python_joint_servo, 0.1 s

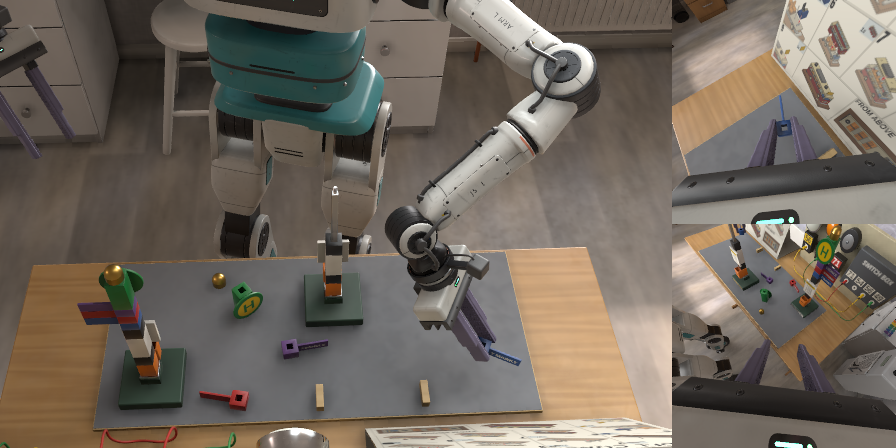R joints 93 90 -83 121 112 -68 -30, 407 -281 291, 29 50 -82, 86 -50 0, 50. L joints 92 51 -121 96 61 -83 134, 485 443 90, 10 55 -83, 98 -18 0, 25. Torso joints 388. Base. Camera 1122 341 1148, -61 -14 -78, -23 97 1
right.servo_j([1.620, 1.563, -1.443, 2.120, 1.958, -1.181, -0.516])
right.gripper.move(0.050)
left.servo_j([1.614, 0.892, -2.112, 1.674, 1.061, -1.440, 2.332])
left.gripper.move(0.025)
torso.move(0.388)
base.move(0.000, 0.000, 0.000)

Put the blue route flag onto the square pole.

right.servo_j([1.626, 1.561, -1.437, 2.117, 1.962, -1.190, -0.512])
left.servo_j([1.702, 0.989, -2.171, 1.840, 0.964, -1.344, 2.148])
left.gripper.move(0.016)
torso.move(0.385)
